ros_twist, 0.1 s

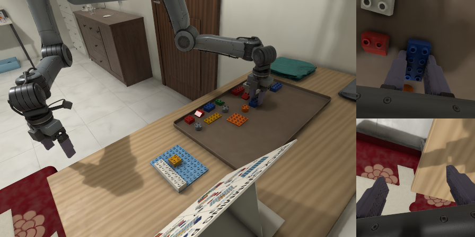R 483 -180 78, 0 0 -100, 50 87 -1, 94. L 258 604 25, 0 0 -100, 79 61 0, 30. Base. Camera 1018 210 560, -79 3 -61, 10 99 -7

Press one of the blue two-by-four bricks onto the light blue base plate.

right_twist: {linear: {x: 0.000, y: 0.000, z: 0.000}, angular: {x: 0.00, y: 0.00, z: 0.00}}
right_gripper: {position: 0.094}
left_twist: {linear: {x: -0.001, y: -0.001, z: 0.017}, angular: {x: 0.00, y: 0.00, z: 0.00}}
left_gripper: {position: 0.022}
cmd_vel: {linear: {x: 0.000, y: 0.000}, angular: {z: 0.00}}
